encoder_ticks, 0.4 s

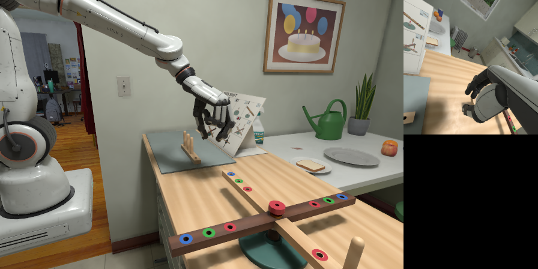R joints 1 -7 120 -47 47 46, 570 -78 172, 1 -1 -100, 78 -62 1, 27, tips 21 42 177, 34 91 178, 9 91 178, -14 57 94, -30 55 85. Torso joints 471. Base. Camera 247 -666 367, 42 86 -28, 90 -43 1
2063,1971,3412,1513,2586,2573,27,21,42,177,34,91,178,9,91,178,-14,57,94,-30,55,85,471,0,0,2048

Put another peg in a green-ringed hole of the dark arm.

1913,2000,3405,1451,2634,2688,27,21,42,177,34,91,178,9,91,178,-14,57,94,-30,55,85,471,0,0,2048
